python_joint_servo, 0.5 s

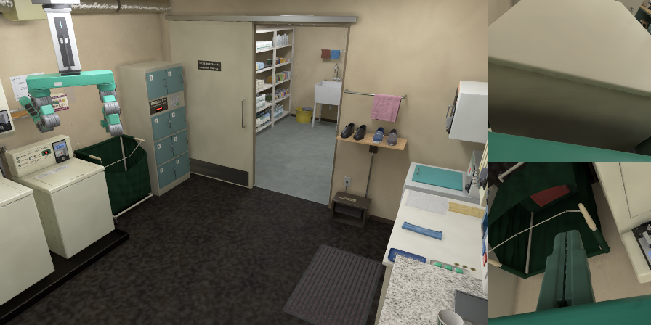R joints -1 -60 31 134 155 102 130, 272 -202 333, 35 12 -93, -34 94 0, 0. L joints 21 -33 85 65 113 -109 152, 496 176 618, 45 -88 -17, -89 -46 0, 92. Torso joints 632. Base. Camera -2993 -2 1359, 82 -40 -40, -44 -90 0
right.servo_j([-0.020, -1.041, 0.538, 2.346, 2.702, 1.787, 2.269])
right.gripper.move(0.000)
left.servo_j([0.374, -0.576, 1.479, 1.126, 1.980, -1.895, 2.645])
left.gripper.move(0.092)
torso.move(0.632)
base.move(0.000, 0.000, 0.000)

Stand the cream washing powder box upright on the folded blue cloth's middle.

right.servo_j([-0.019, -1.042, 0.537, 2.347, 2.704, 1.785, 2.268])
left.servo_j([0.231, -0.753, 1.363, 1.223, 1.947, -1.829, 2.423])
left.gripper.move(0.088)
